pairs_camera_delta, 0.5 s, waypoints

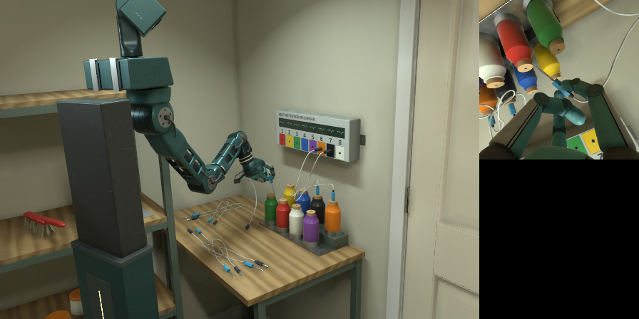R 127 85 1750, 62 45 65, 9 -86 51, 19, tips 0 29 106, 11 6 151, -11 6 151. Base. Camera 755, -5 -97 -25

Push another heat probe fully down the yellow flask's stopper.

position x=+69 y=-66 z=+19 rotation rx=+22.9 ry=+12.1 rz=+10.8 grip=-1 thumb thumb_x=+0 thumb_y=+0 thumb_z=+1 index index_x=-21 index_y=-12 index_z=-14 middle middle_x=+21 middle_y=-12 middle_z=-14 | base forward=+0 left=+0 turn_left=+0.0
